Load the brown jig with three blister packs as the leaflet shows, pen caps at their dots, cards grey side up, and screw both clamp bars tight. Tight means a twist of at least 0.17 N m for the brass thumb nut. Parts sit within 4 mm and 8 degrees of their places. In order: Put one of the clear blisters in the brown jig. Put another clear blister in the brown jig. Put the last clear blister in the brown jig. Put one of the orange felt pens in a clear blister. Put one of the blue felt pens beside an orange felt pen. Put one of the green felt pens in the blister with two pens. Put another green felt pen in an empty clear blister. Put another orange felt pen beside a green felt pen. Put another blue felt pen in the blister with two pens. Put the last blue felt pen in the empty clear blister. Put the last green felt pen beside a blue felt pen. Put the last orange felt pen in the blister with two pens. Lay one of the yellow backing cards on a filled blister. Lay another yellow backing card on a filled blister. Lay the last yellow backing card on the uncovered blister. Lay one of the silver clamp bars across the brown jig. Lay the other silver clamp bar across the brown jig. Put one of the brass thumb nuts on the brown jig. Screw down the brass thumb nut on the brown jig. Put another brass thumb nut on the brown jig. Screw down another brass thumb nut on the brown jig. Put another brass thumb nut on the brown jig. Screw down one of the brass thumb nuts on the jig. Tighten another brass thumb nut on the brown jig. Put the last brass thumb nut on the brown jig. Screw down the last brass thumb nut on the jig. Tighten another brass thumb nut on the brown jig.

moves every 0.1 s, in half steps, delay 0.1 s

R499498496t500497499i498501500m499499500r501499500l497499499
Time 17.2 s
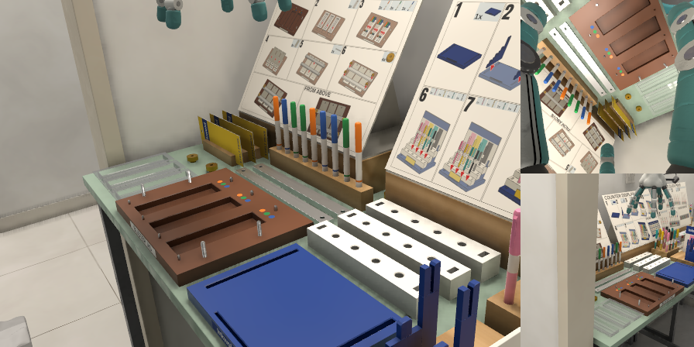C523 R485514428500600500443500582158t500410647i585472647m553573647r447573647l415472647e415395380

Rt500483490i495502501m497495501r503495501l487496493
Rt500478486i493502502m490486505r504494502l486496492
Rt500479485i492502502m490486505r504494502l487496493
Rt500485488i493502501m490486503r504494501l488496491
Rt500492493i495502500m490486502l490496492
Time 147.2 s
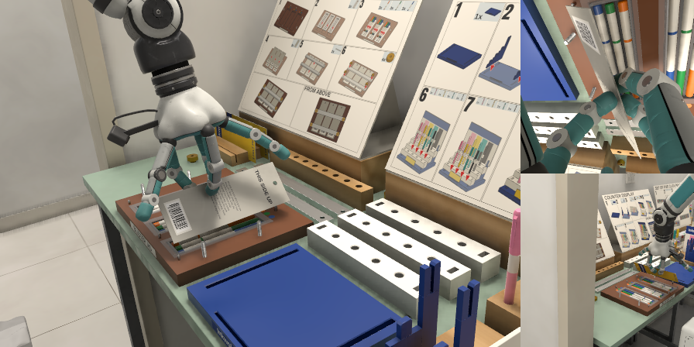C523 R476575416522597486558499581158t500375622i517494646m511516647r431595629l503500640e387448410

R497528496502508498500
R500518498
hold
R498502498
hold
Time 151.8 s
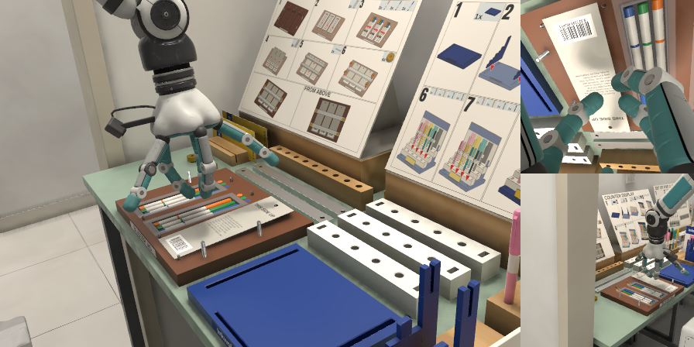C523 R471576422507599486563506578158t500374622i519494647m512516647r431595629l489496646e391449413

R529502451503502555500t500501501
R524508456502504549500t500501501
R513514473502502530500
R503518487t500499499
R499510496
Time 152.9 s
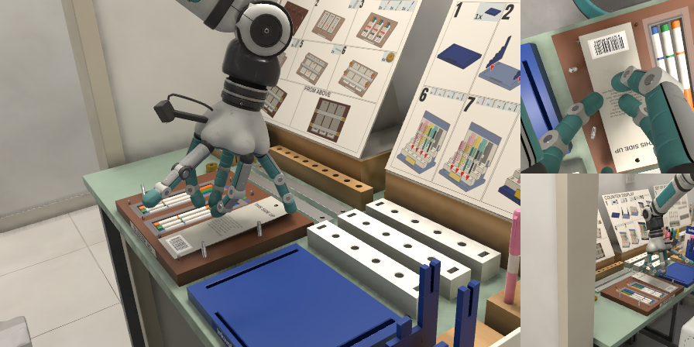C523 R476579412464593490556530577158t500374622i519494647m512516647r431595629l489496646e415462410

R500514500
R498508500t500501501
R496504501
R496500503
R496498503t500499499
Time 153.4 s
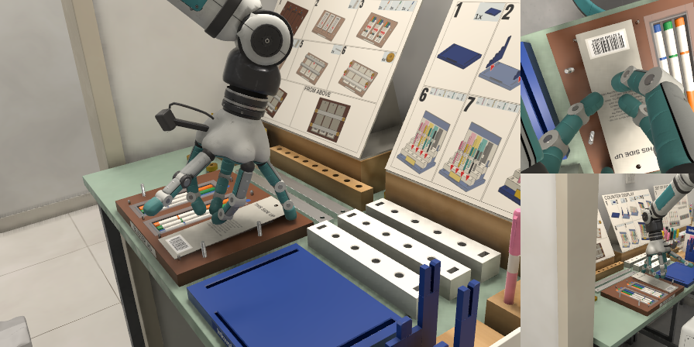C523 R476582412464593490556530577158t500374622i519494647m512516647r431595629l489496646e417463411

R496498503
R495498503t500499499
R495498505t500501501
hold
hold
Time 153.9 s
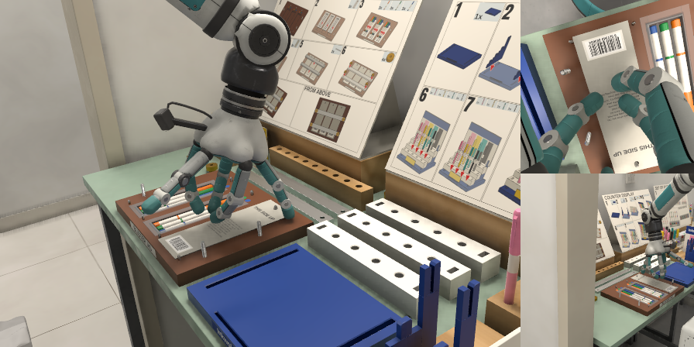C523 R475582413464593490556530577158t500374621i519494647m512516647r431595629l489496646e416463411

R499494496t500499499
R501486496
R501468496t500499499
R499458496t500501501
R500468498
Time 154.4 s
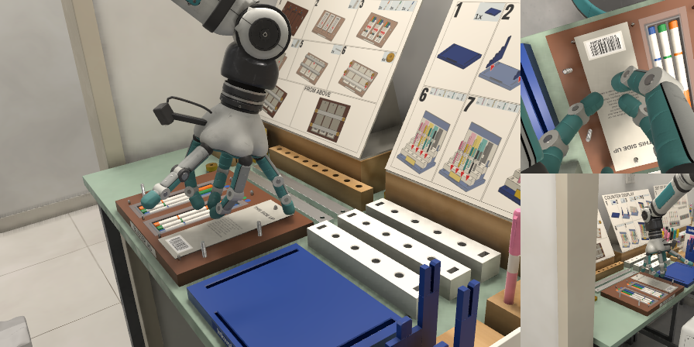C523 R475579413464593490556530577158t500373621i519494647m512516647r431595629l489496646e415462411

hold
Rt500499499
hold
Rt500499499i498501500m499498500l502501500
Rt500501501
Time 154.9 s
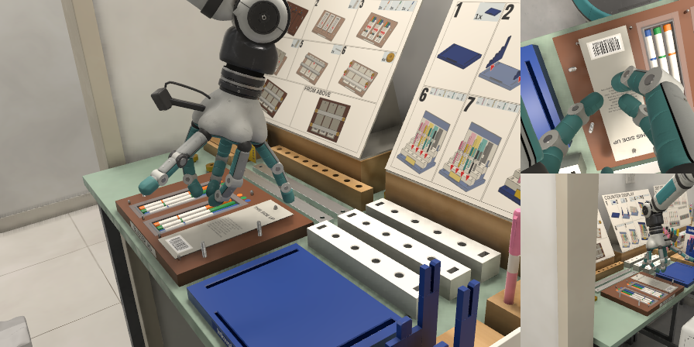C523 R476575413464593490556530577158t500374622i519494647m512516647r431595629l489496646e413461411

Rl502501500
Ri499500500l502501500
Rt500499499l502501500
Rl502500500
Rt500499499
Rt500501501
Rt500501501
hold
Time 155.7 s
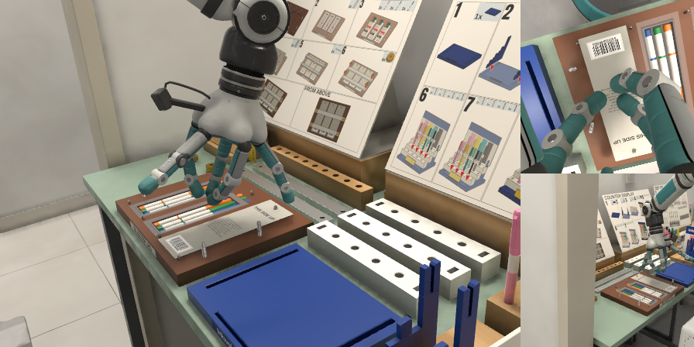C523 R476575413464593490556530577158t500374621i518494647m511515647r431595629l492497646e413461411

Rt500499499
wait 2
R494492542503480493500t500501501
R490488588507460486500t500501501
R486486609510450482500
R487488607510446480500t500499499
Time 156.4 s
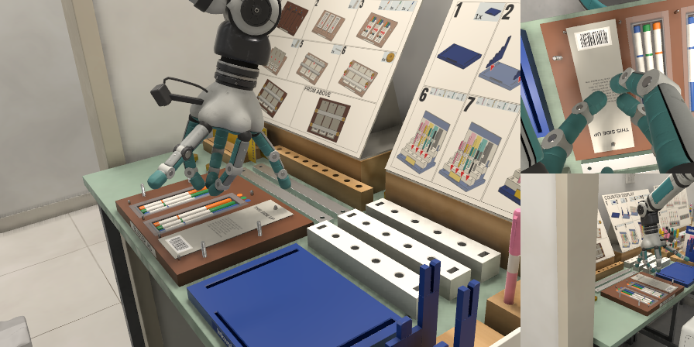C523 R475574422470595488546525585158t500374622i517494647m511515647r431595629l492497646e410458414

R487488605510446480500
R487490605512446481500
R487490605512448481500t500501501
R488490602512448481500t500501501
R488490602512448481500
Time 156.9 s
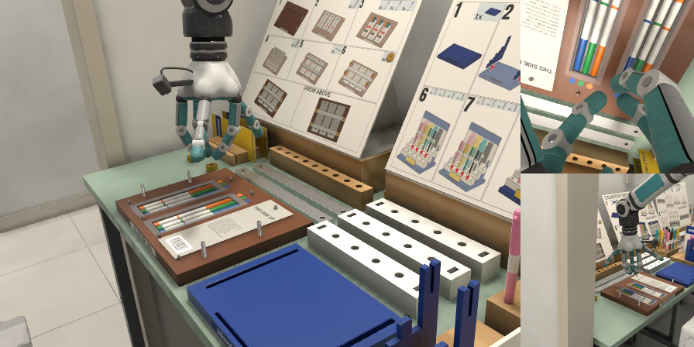C523 R473571451495599488502512599158t500374621i517494647m511515647r431595629l492497646e398454422

R488490602512450481500t500499499
R488490602512450481500
R490490602512450481500
R490490602512452479500t500501501
R492492602512454479500
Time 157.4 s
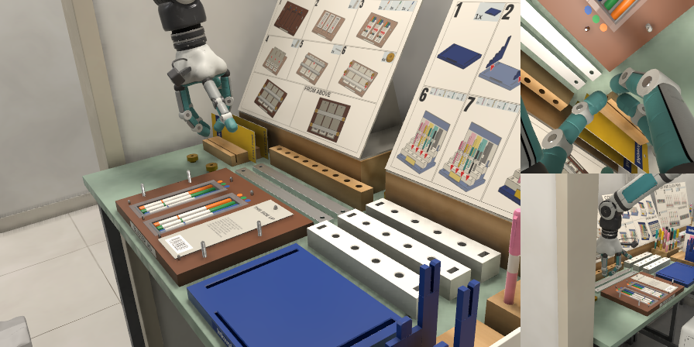C523 R471569479515599500457507590158t500373621i517494647m511515647r431595629l492497646e392452428

R502494600512458479500
R517500594510462482500t500499499
R534512577509470484500
R544522556508480488500t500499499
R533528530505492493500t500501501
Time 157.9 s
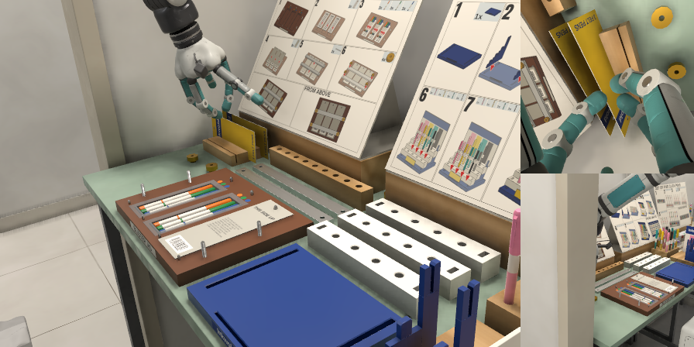C523 R474569506530594516428511569158t500374621i517494647m511515647r431595629l492497646e394456436

R516528509
R504516497
Rt500499499
hold
Rt500499499
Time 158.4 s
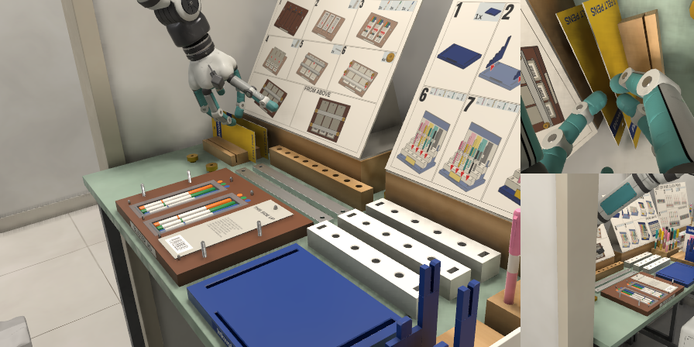C523 R479575510532593519426512566158t500374622i517494647m511515647r431595629l492497646e398459440

Rt500501501
R501504496
R501510496
R501514496t500499499
R499516496
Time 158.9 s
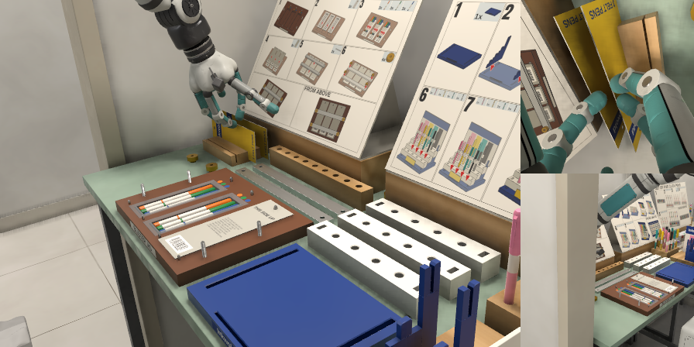C523 R479576510532593519426512567158t500375622i517494647m511515647r431595629l492497646e398459440

R500518498t500499499
R500518498t500501501
R500512498
R499506496
Rt500499499
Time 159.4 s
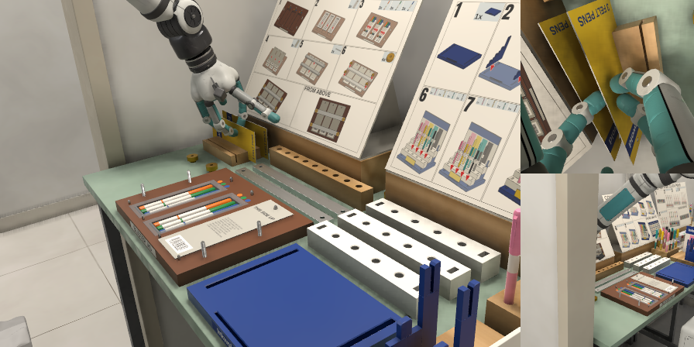C523 R479581510532593519426512567158t500375622i517494647m511515647r431595629l492497646e400461441

hold
R500498498t500499499
Rt500501501
Rt500501501l505502497
hold
Rt500499499l505502497
Rl505502497
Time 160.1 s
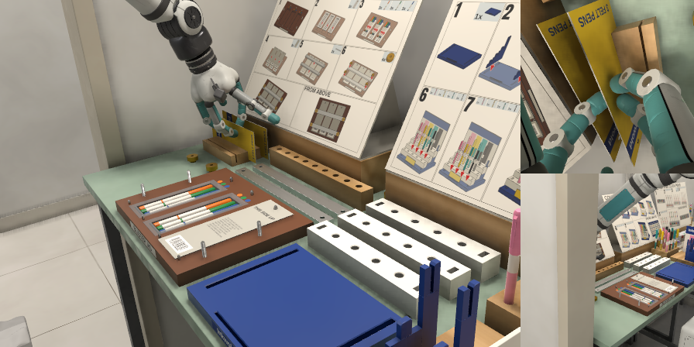C523 R479581510532593519426512567158t500375622i517494647m511515647r431595629l496499644e400461442

Rl505502497
Rt500501501l505502497
Rm499501500
Rl504501497
Rt500499499i498499499m498501499
Rm497500499
hold
